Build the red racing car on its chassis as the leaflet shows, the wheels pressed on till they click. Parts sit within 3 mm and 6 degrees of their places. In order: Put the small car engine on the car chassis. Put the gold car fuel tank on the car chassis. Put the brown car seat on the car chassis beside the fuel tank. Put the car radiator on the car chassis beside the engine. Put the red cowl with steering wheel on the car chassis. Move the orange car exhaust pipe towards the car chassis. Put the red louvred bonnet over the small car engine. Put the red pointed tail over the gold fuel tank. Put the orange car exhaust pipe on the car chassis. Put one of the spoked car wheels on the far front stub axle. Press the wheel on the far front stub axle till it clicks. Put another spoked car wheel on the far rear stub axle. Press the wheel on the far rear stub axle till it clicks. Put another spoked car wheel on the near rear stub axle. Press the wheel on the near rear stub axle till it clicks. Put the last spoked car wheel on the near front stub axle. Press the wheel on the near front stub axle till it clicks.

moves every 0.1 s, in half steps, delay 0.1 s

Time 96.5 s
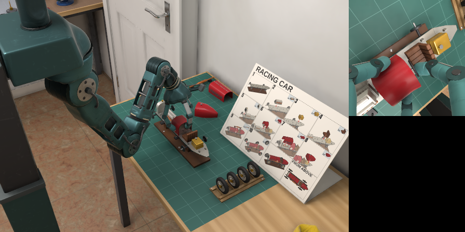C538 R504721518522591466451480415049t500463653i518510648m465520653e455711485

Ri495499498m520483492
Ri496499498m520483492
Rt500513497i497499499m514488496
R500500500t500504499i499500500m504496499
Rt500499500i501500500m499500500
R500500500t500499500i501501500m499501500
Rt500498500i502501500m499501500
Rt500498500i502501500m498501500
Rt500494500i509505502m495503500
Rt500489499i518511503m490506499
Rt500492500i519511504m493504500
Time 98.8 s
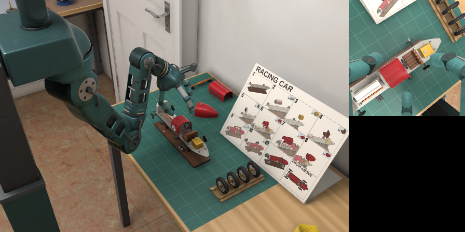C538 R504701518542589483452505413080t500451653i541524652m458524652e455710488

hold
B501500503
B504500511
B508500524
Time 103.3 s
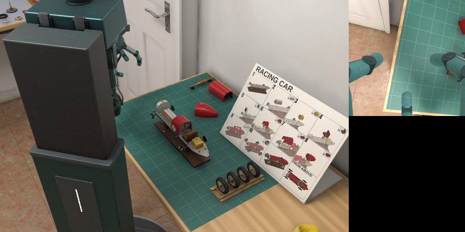C538 R449701589542589517527505404080t500451653i541524652m458524652e435710533

hold
R512498507496492488500
R526498515492484474500t500503500i498499500m502499500
R544496524486474457500t500508500i493496500m507496500
R556494531481464442500t500512500i490494500m510494500
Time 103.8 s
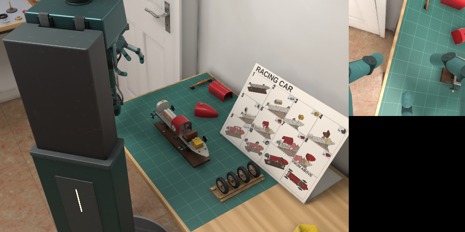C538 R453701592551584517535498406078t500453653i540523652m458524652e435710534

R564492538474458434500t500512500i490494500m510494500
R564492541471456431500t500513500i490494500m510494500
R563490542469452430500t500511500i490494500m510494500
R560490543465450433500t500506500i496498500m509495500
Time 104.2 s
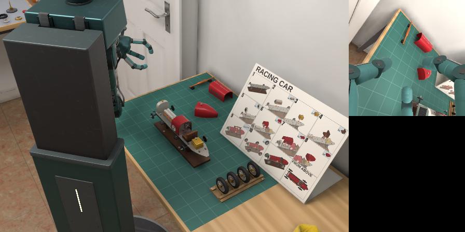C538 R468699600580556524551459424050t500468653i529517652m470517652e436710532

R558492544464450435500t500504500i496498500m504497500
R552494545461450437500t500503499m502499499
R548496545458450438500t500508497i491495497m507496497
R546498544456450441500t500501500i499499500m501499500
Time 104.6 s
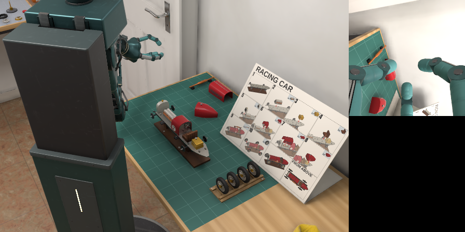C538 R480696610587525544543419460038t500474652i524514652m476514652e440712529

R544504543455450443500t500498501
R543508542451448445500
R539512540447448448500i501501501
R539514537446448449500
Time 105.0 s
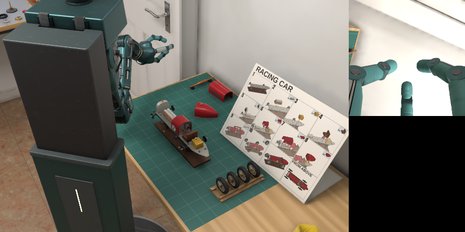C538 R489697619572511568512401503036t500474653i523513652m478513652e444713528

R536520533447448452500
R536526529443446455500
R537530524441446458500
R537532520440448460500
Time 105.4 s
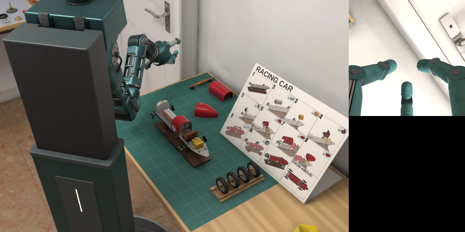C538 R496702627547521586470412538036t500474653i523513653m478513652e450711530

R538534514439446461500
R539536509438446463500
R540538503436446467500
R541540497434446470500
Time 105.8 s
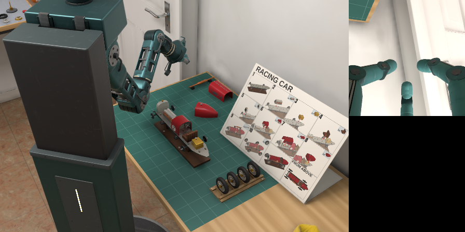C538 R504710629523550583432447551036t500474653i523513653m478513652e458707536

R544538489433446472500
R547536484432446473500
R547532479433446476500
R549530476433448479500
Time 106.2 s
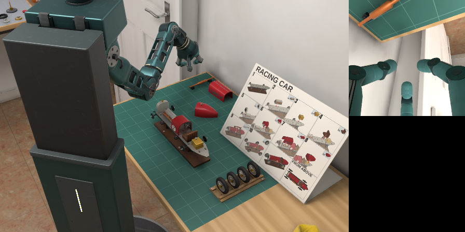C538 R513719626507583556407485535036t500474653i523513653m478513652e466698545

R549528473436450483500
R547524472439452485500
R537516478452462487500
R525510485467474492500
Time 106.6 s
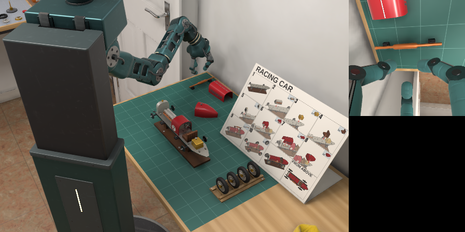C538 R524725620505599515400505501036t500474653i523513653m478513652e473687553

R511504493483488497500
hold
R498500499
R498500499501500498500
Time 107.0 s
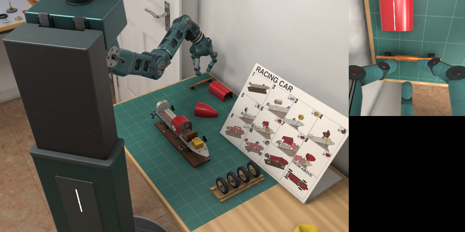C538 R526726618507600505401507492036t500474653i523513653m478513652e475683556

hold
hold
R503512499
R504526500
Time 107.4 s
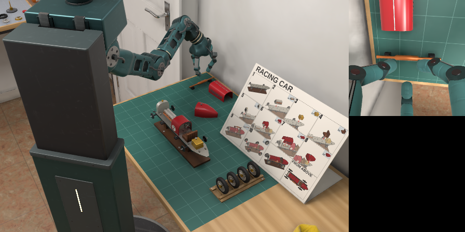C538 R526726618507600505401508492036t500474653i523513653m478513652e474683556

R504540500
R504550500
R504554500502500501500
R503550502
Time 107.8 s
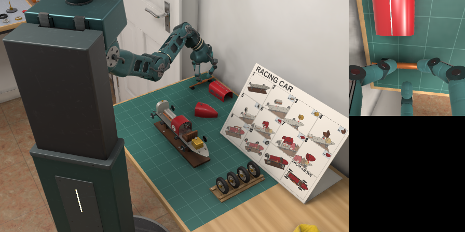C538 R527735618507600505401507492036t500474653i523513653m478513652e474684555

R503538502
R502522501
R502510501
hold
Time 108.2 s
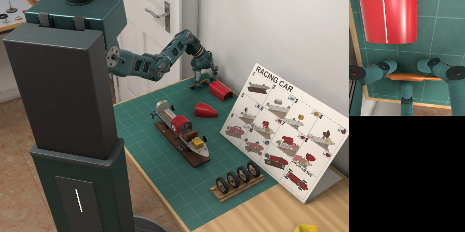C538 R527742618507600505401507492036t500474653i523513653m478513652e475684555

hold
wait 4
R502502501
hold
hold
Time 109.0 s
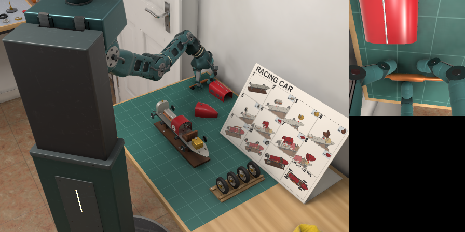C538 R528742618507600505401507492036t500474653i523513652m478513652e475684556

R500502500
R500502500495500504500
R502502501491500511500
R502500501490500513500
hold
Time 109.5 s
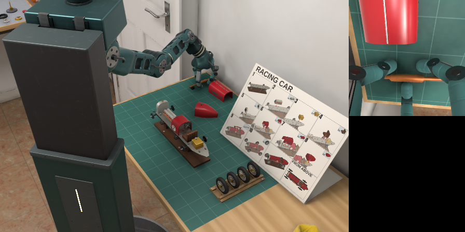C538 R528743618503600502400503492036t500474653i522513652m478513652e477679558

hold
hold
Rt500506500i496497500m504498500
hold
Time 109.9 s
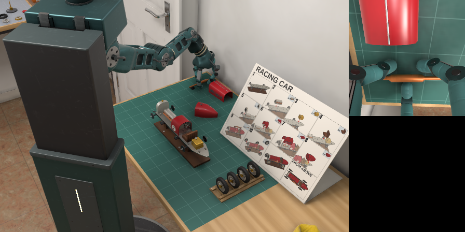C538 R528743618500600500400500492036t500474653i523513653m478513652e478675560

Rt500506500i495497500m504498500
Rt500506500i495497500m504498500
Rt500505500i495497500m504498500
Rt500506500i495497500m504498500
